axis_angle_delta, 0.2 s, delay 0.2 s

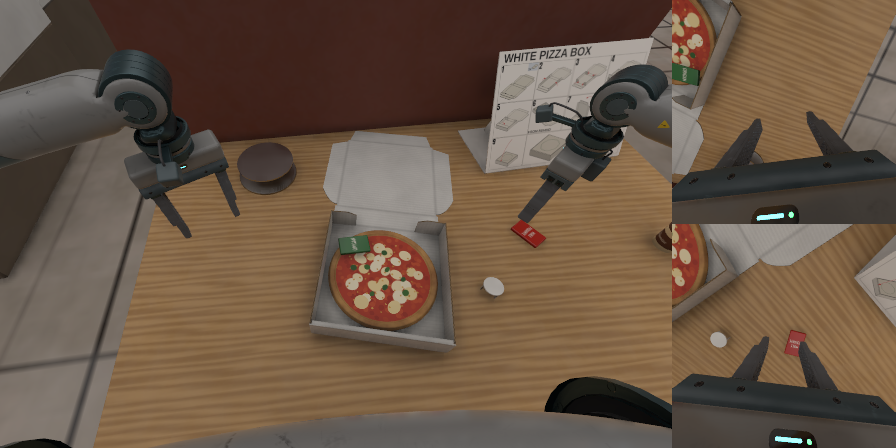R 494 -470 112, 0 1 -100, 61 -79 -1, 56. L 491 195 162, -1 0 -100, -44 90 0, 83. Base. Head -6 54. Camera 127 -8 628, 58 -6 -82, -10 -100 0

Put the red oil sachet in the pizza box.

right position: 0.0 -4.5 -5.8; rotation: -0.05 -0.04 -1.00 5.9
left position: 0.0 0.0 0.0
